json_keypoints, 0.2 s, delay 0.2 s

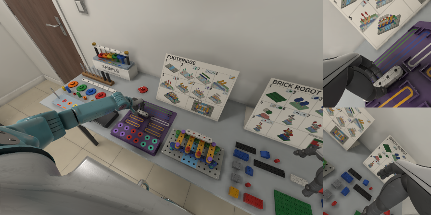R 383 -294 253, 0 0 -100, 100 0 0, 96, tips 15 -12 123, 21 106 124, 4 106 125. L 508 377 27, 3 0 -100, -100 -1 -3, 20, tips 14 -29 124, 24 -64 126, 6 -64 125. Base. Camera 110 33 670, 58 28 -77, 43 -90 0
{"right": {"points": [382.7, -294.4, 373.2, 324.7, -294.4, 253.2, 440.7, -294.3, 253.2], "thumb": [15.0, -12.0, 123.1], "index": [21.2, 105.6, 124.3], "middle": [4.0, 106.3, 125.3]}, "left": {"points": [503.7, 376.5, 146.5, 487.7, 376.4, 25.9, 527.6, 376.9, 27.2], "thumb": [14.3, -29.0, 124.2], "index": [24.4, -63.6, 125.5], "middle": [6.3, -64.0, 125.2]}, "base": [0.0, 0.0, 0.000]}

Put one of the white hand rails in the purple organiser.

{"left": {"points": [503.6, 376.4, 143.4, 495.3, 376.3, 23.0, 520.0, 376.6, 23.9], "thumb": [16.3, -40.0, 121.2], "index": [23.1, -58.0, 123.8], "middle": [6.6, -58.7, 123.0]}, "base": [-0.3, 0.1, 0.000]}
